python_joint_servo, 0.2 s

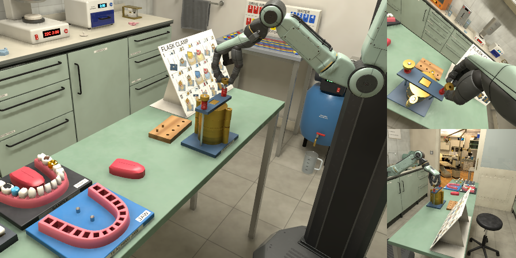R joints 63 0 124 -9 -88 14, 277 -421 1075, 1 0 -100, 19 -98 0, 20, tips 19 35 148, 31 74 150, 8 74 150, -13 51 68. Torso joints 837. Base. Camera 1207 251 1489, -67 -57 -48, -68 73 6
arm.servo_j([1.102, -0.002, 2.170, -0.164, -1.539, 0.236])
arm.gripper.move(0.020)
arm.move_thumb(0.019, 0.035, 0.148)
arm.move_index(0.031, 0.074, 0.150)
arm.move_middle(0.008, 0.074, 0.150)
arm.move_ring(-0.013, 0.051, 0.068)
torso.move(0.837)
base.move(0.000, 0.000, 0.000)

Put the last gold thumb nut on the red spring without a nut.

arm.servo_j([1.102, -0.007, 2.162, -0.164, -1.528, 0.238])
arm.gripper.move(0.005)
arm.move_thumb(0.022, 0.055, 0.142)
arm.move_index(0.029, 0.062, 0.146)
arm.move_middle(0.008, 0.066, 0.146)
